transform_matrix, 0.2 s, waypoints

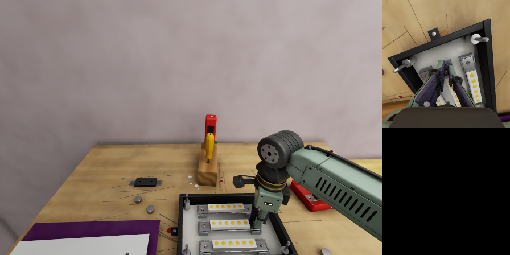R 552 -194 48, 0 0 -100, -94 33 0, 8. Base. Camera 247 -1 514, 88 -1 -48, -1 -100 0
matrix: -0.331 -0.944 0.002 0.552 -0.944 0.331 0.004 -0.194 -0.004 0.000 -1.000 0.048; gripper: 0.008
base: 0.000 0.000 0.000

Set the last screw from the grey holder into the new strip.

matrix: -0.331 -0.944 0.002 0.552 -0.944 0.331 0.004 -0.194 -0.004 0.000 -1.000 0.044; gripper: 0.006
